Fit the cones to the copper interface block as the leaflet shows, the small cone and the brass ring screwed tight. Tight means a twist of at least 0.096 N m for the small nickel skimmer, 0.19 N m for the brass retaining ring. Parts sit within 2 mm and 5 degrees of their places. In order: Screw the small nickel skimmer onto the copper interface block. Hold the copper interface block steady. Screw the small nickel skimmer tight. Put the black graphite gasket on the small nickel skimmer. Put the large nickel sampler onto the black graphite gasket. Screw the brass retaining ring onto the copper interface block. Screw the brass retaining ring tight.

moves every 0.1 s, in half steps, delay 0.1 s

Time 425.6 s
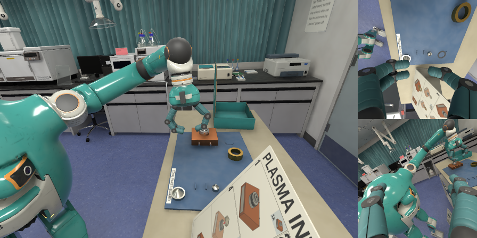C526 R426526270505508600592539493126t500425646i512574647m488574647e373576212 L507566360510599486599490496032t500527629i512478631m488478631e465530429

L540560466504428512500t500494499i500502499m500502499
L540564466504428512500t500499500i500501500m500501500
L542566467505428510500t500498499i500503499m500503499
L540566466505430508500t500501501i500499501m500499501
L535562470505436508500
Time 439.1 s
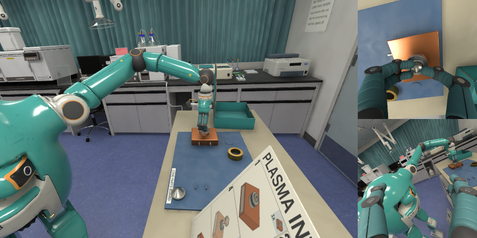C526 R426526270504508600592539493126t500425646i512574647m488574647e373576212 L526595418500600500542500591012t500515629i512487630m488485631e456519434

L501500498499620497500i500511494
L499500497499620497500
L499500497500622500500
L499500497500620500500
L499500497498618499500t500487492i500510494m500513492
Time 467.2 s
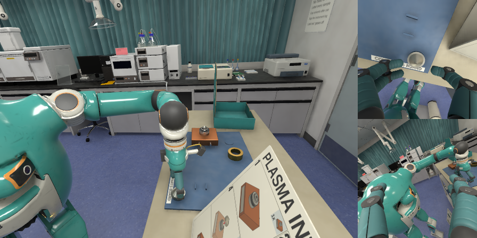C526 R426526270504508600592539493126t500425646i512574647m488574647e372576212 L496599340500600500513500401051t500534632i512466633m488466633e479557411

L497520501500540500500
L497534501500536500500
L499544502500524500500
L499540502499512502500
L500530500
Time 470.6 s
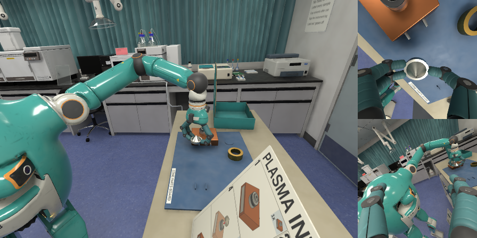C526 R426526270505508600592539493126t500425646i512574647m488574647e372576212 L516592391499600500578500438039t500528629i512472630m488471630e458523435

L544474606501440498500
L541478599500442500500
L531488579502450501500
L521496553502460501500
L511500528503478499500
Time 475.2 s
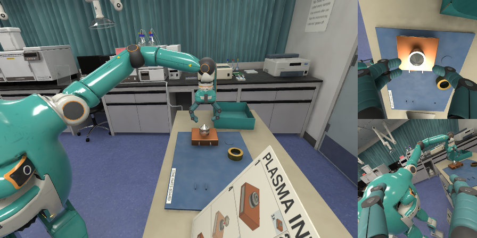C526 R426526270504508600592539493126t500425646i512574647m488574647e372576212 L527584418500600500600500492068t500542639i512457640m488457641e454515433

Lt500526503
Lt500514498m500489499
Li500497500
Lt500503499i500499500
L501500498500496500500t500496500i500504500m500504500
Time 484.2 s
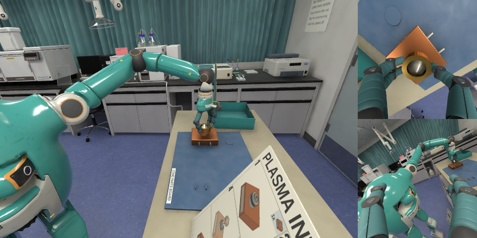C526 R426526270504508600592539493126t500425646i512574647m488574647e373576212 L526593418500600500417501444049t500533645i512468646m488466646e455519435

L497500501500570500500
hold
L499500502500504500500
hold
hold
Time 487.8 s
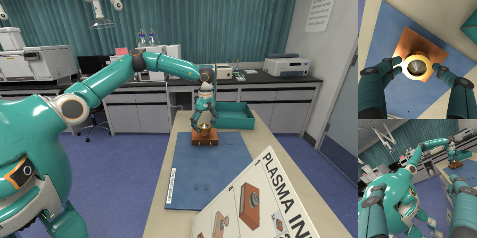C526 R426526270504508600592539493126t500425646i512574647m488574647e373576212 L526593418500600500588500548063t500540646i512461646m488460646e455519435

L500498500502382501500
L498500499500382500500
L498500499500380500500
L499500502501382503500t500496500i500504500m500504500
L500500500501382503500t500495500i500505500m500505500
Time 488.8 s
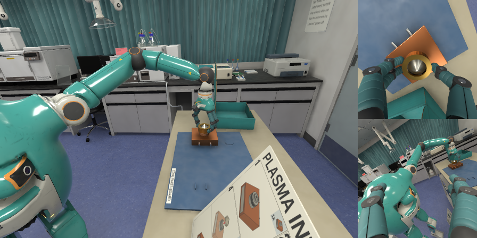C526 R426526270504508600592539493126t500425646i512574647m488574647e373576212 L526593418500600500429500570053t500535646i512465647m488465647e455517434

L500500500500550500500t500473491i500520495m500520495
L500500500500594500500t500473491i500521495m500521495
L500500500498614499500t500474492
L500500500498618499500t500476493i500519496m500519496
L501500498501620498500t500478494i500518496m500518496
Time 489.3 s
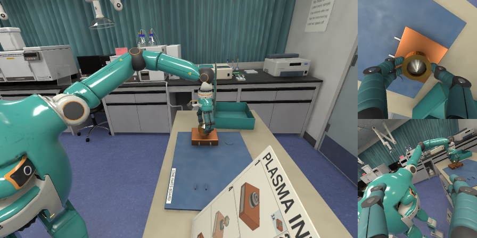C526 R426526270504508600592539493126t500425646i512574647m488574647e373576212 L526593418500600500479500598050t500533645i512466646m488466646e455518434

L501500498501620498500i500517496
L501500498498620499500t500479495i500517497m500517497
L500500500498620499500i500516497m500516497
L499500497500620500500
L499500497501618498500t500479495i500515497
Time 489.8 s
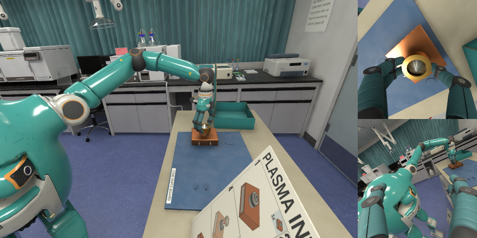C526 R426526270504508600592539493126t500425646i512574647m488574647e373576212 L526593418500600499579500561050t500534645i512467646m488467646e455518434

L498500499498620499500t500479495m500515497
L498500499498620499500t500480495
L498500499501620498500
L498500499499620497500
L498500499498620499500
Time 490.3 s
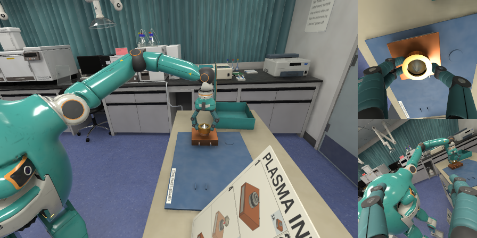C526 R426526270504508600592539493126t500425646i512574647m488574647e373576212 L526593418500600500590500455050t500534646i512467646m488467646e455519435

L498500499498618499500
L498500499498620499500
L498500499498620499500t500480495i500513498m500513498
L497500501498618499500
L497500501498620499500m500514497
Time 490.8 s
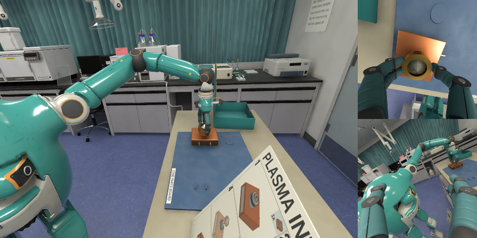C526 R426526270504508600592539493126t500425646i512574647m488574647e373576212 L526593418500600500499500400050t500534646i512467646m488467646e455519435

L497500501498620499500i500514497
L499500502498620499500t500481495
L499500502498618499500m500514497
L499500502500610500500
L499500502500570500500
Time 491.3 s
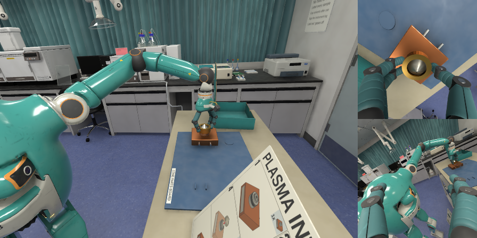C526 R426526270504508600592539493126t500425646i512574647m488574647e373576212 L526593418500600500410500457050t500534646i512467646m488467647e455519435

L500500500500526500500
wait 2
Lt500490498i500507499m500507499
Lt500499500i500500501m500501500
Lt500502500i500499500m500499500
Lt500503500i500498500m500497500
Lt500504500i500497500m500496500
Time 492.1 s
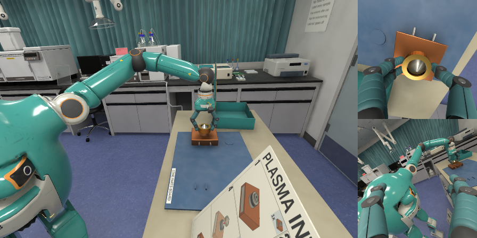C526 R426526270504508600592539493126t500425646i512574647m488574647e373576212 L526593418500600500401500487054t500536646i512465647m488465647e455519435

Lt500505500i500495500m500495500
Li500496500m500497500
Lt500502500
L500498500i500499500
hold
L500498500500474500500
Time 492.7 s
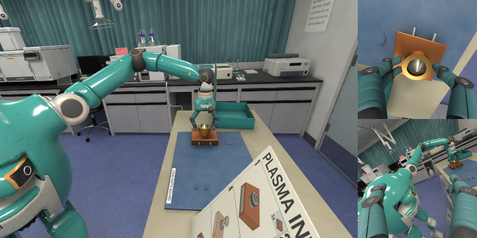C526 R426526270504508600592539493126t500425646i512574647m488574647e373576212 L526593418500600500401500487063t500541646i512460647m488461647e455519435

L500500500500426500500
L500500500500392500500
L500500500502382501500
L500500500502382501500
L501500498500382500500
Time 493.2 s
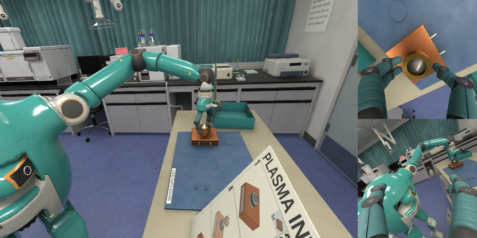C526 R426526270504508600592539493126t500425646i512574647m488574647e373576212 L526593418500600500441500419063t500541646i512460647m488461647e455519435

L500500500500380500500
L502500501502380501500e501508503
L502500501502380501500
L501502498500382500500
L499500502500380500500
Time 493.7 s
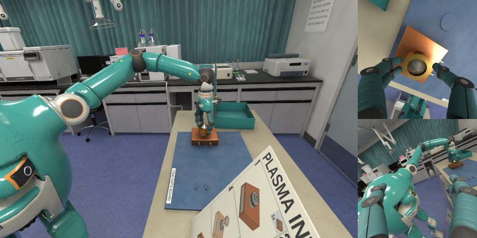C526 R426526270504508600592539493126t500425646i512574647m488574647e373576212 L526593418500600500547500412063t500541646i512460647m488461647e455520435

L500500500500380500500
L500500500502382501500
L502500501501382503500
L502500501500380500500
L499502502502380501500
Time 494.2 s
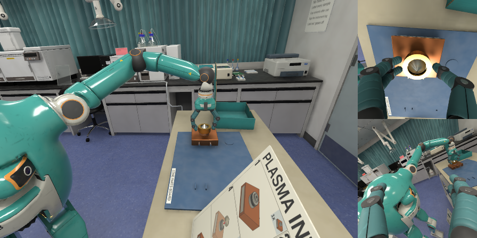C526 R426526270504508600592539493126t500425646i512574647m488574647e373576212 L526593418500600500600500504063t500541646i512460647m488461647e455519435

L498500499502382501500
L500500500500380500500
L500500500500380500500
L499500502501382503500
L500500500501382503500
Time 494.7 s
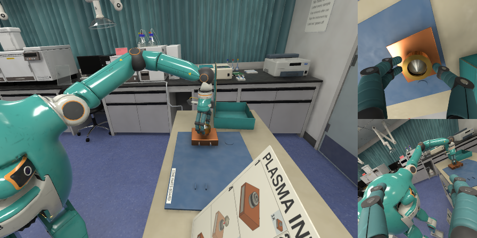C526 R426526270504508600592539493126t500425646i512574647m488574647e373576212 L526593418500600500540500592063t500541646i512460647m488461647e455518434

L500500500500382500500
L500500500500380500500t500495500i500505500m500505500e496498502
L497500501502380501500
L498500499502408501500t500495500i500505500m500505500
L500500500500456500500t500495500i500505500m500505500
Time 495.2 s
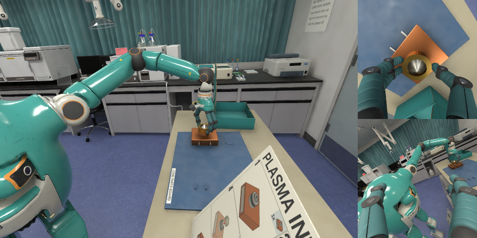C526 R426526270504508600592539493126t500425646i512574647m488574647e373576212 L526593418500600500433500574055t500536646i512464647m488464647e455518434

L500500500500488500500t500497500i500502500m500502500
Lt500488497i500509498m500509498
L500500500500528500500t500478494i500517496m500517496
L500500500498574499500t500474492i500521495m500521495
L500500500498608499500t500477493i500518496m500518496
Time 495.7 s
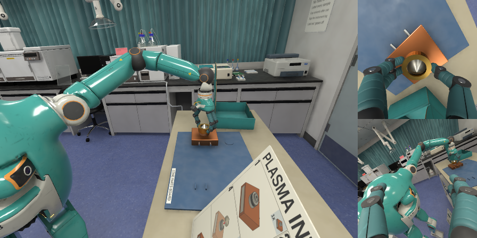C526 R426526270504508600592539493126t500425646i512574647m488574647e373576212 L526593418500600500441500581050t500533645i512467646m488467646e455518434

L500500500500618500500i500519496m500519496
L500498500500620500500t500479494i500517496m500517496
L501498498498618499500t500480495i500516497m500516497
L501500498498620499500t500481495
L500498500498620499500i500515497m500515497
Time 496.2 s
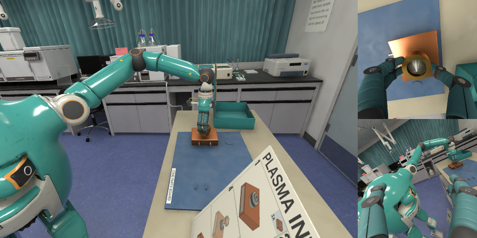C526 R426526270504508600592539493126t500425646i512574647m488574647e373576212 L526593418500600500544500590049t500533645i512467646m488467646e455518434

L498498499501620498500t500482495
L499500497501620498500i500514497m500514497
L498500499498620499500
L498498499498618499500
L498498499499620497500
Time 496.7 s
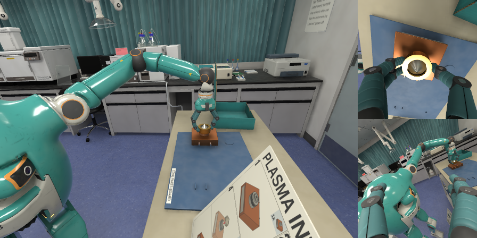C526 R426526270504508600592539493126t500425646i512574647m488574647e373576212 L526593418500600500600500498050t500534645i512467646m488467646e455519435

L498498499499618497500
L498498499498618499500
L498498499500620500500t500480495i500514497
L498498499499620497500
L498498499498620499500
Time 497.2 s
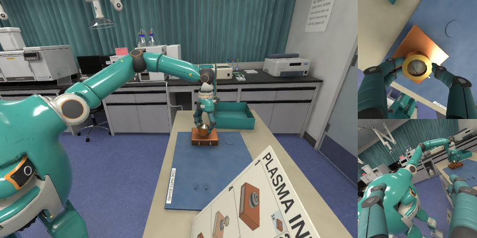C526 R426526270504508600592539493126t500425646i512574647m488574647e373576212 L526594418500600500542501409049t500534645i512467646m488467646e456520435

L498498499498620499500
L497498501498620499500
L497498501498620499500
L497498501498620499500
L499498502498618499500
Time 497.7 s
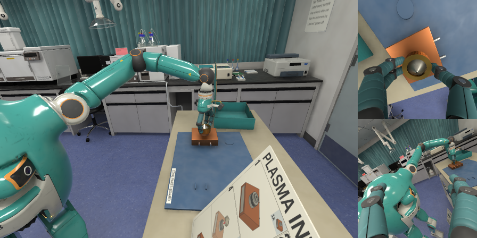C526 R426526270504508600592539493126t500425646i512574647m488574647e373576212 L526594418500600500437500423049t500534645i512467646m488467646e455519435

L499498502498618499500
L499498502500592500500
L499498502500546500500
hold
hold
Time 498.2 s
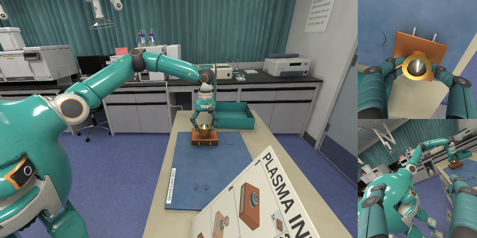C526 R426526270504508600592539493126t500425646i512574647m488574647e373576212 L526594418500600500401500488049t500534645i512467646m488467646e455519435

Lt500486497i500511498m500511498
L500498500t500495499i500504499m500504499
Lt500501500i500499500m500499500
Lt500502500i500498500m500498500
Lt500503500i500497500m500497500
Lt500504500i500496500m500496500
Lt500504500i500496500m500496500
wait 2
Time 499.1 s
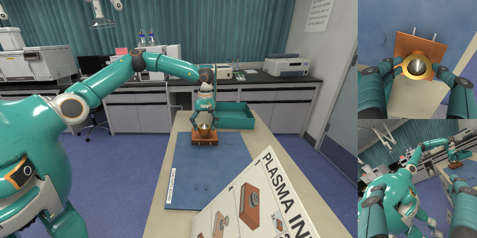C526 R426526270504508600592539493126t500425646i512574647m488574647e373576212 L526593418500600500401500487061t500540645i512462646m488462646e455519435

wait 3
L500500500500492500500
L500500500500450500500
L500500500502406501500
L500500500502386501500
L501500498500380500500
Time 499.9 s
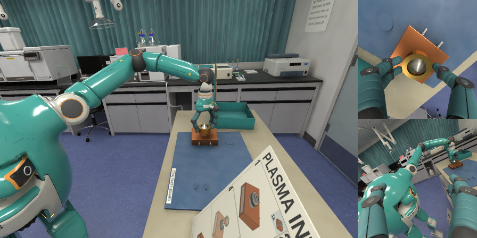C526 R426526270504508600592539493126t500425646i512574647m488574647e373576212 L526593418500600500424500435062t500540645i512461646m488461646e455519435

L500500500500380500500
L500500500502382501500
L501498498502380501500
L500500500500380500500
L500500500500382500500
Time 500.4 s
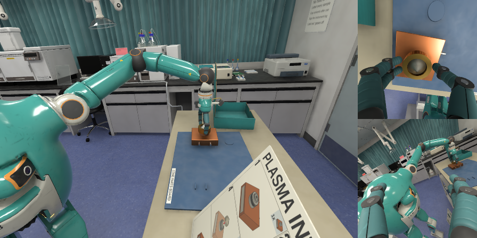C526 R426526270504508600592539493126t500425646i512574647m488574647e373576212 L526593418500600500515500401062t500540645i512461646m488461646e455519435

L500500500502382501500e501506503
L502500501502380501500
L503500499500380500500
L499502502500380500500
L500500500500382500500t500496500i500504500m500504500
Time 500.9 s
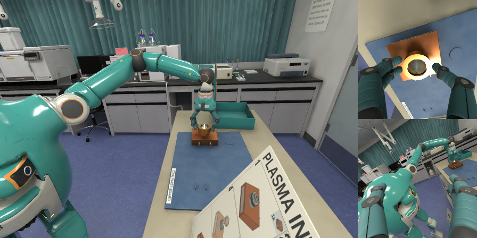C526 R426526270504508600592539493126t500425646i512574647m488574647e373576212 L526593418500600500595500470062t500540645i512461646m488461646e455519435

L500500500502382501500t500495500i500505500m500505500
L499500502501390503500t500495500i500505500
L499500502499430502500t500495500i500505500m500505500
Lt500499500i500501500m500500501
L500500500500496500500t500492498i500506499m500505499
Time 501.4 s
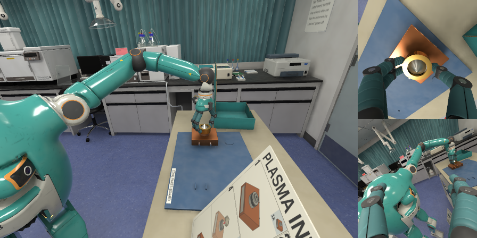C526 R426526270504508600592539493126t500425646i512574647m488574647e373576212 L526593418500600500585500553053t500536645i512466647m488466646e455519434

L500500500500508500500t500481495i500514497m500514497
L500500500500550500500t500471491i500521495m500522495
L500500500501594498500t500473492m500520495
L498500499499616497500t500473492i500520495m500520495
L498500499498618499500t500475493i500519496m500519496
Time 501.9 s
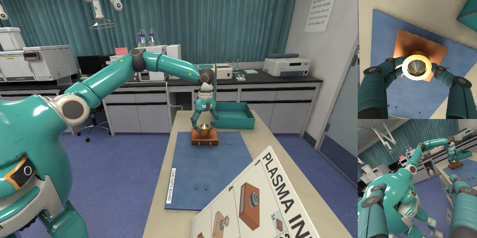C526 R426526270504508600592539493126t500425646i512574647m488574647e373576212 L526594418500600500600500510049t500534645i512468646m488467646e455519435

L498500499500620500500t500477493i500517496m500517496
L498500499500620500500t500478495i500516497m500516497
L498500499498618499500t500479495
L498500499498618499500i500515497m500515497
L498500499498620499500
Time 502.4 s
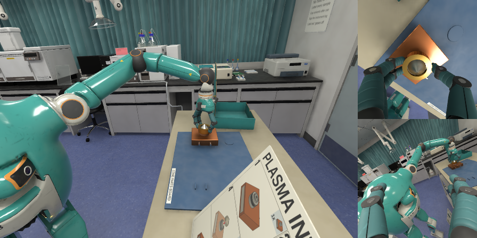C526 R426526270504508600592539493126t500425646i512574647m488574647e373576212 L526594418500600500543500410049t500534645i512468646m488468646e456520435

L498500499498620499500t500480495m500514497
L498500499498618499500i500514497
L497500501498618499500
L497500501498618499500
L497500501498612499500
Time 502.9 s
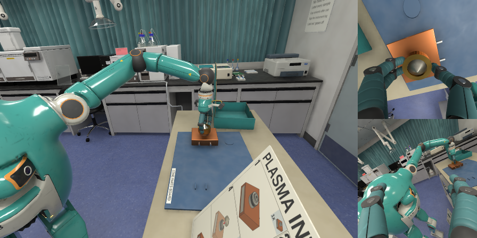C526 R426526270504508600592539493126t500425646i512574647m488574647e373576212 L526594418500600500447500415049t500534645i512468646m488468646e455519435

L500500500500572500500
L500500500500526500500t500481495
Lm500513498
hold
hold
hold
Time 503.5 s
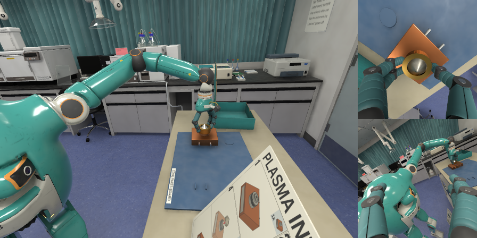C526 R426526270504508600592539493126t500425646i512574647m488574647e373576212 L526594418500600500417500444049t500534645i512467646m488468646e455519435

Lt500490498i500508499m500507499
Lt500499500i500500501m500501500
Lt500502500i500499500m500499500
Lt500503500i500497500m500497500
Lt500503500i500496500m500497500
Lt500504500i500495500m500495500
Li500497500m500495500
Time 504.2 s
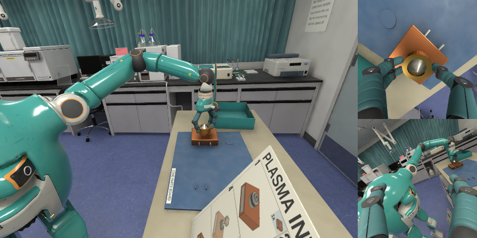C526 R426526270505508600592539493126t500425646i512574647m488574647e373576212 L526594418500600500416500445057t500538645i512463647m488464646e455519435

Lm500497500
Li500499500
hold
L500498500
hold
L500486500t500508500i500492500m500492500
L500468500
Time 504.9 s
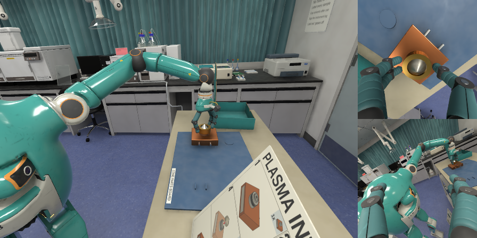C526 R426526270504508600592539493126t500425646i512574647m488574647e373576212 L526593418500600500416500445065t500542645i512459647m488460647e455519435

L500444500501490498500
L500424500502476494500e483474501
L498420499502462489500
L498428499502450485500
L498440499502444482500
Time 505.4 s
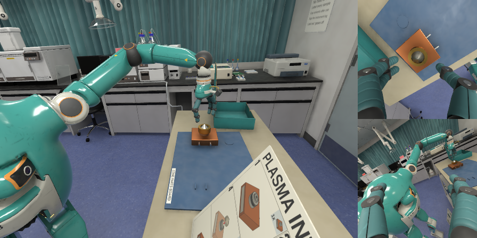C526 R426526270504508600592539493126t500425646i512574647m488574647e373576212 L526576418506600502430505428077t500548645i512453647m488453646e451513435

L498452499501446479500
L497462501499454478500
L497468501498466480500
L498478499500480486500
L498490499500492493500
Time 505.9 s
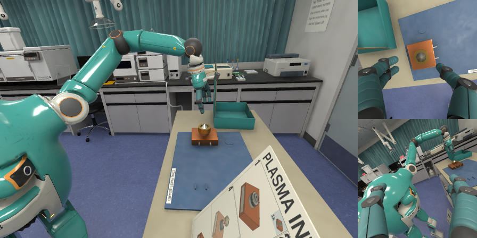C526 R426526270504508600592539493126t500425646i512574647m488574647e373576212 L526564418523597507467515407078t500548645i512453647m488453646e441501433

hold
hold
hold
hold
hold
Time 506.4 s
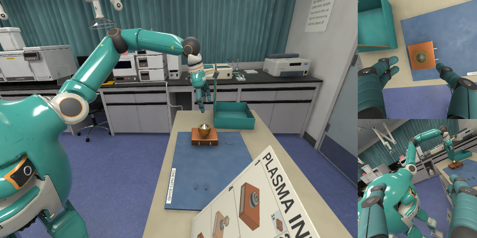C526 R426526270504508600592539493126t500425646i512574647m488574647e373576212 L526564418525597508469515406078t500548645i512453647m488453646e440499433

hold
hold
hold
hold
hold
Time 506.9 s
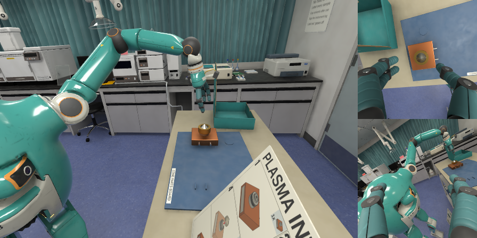C526 R426526270504508600592539493126t500425646i512574647m488574647e373576212 L526564418525597508469515406078t500548645i512453647m488453646e440499433

done
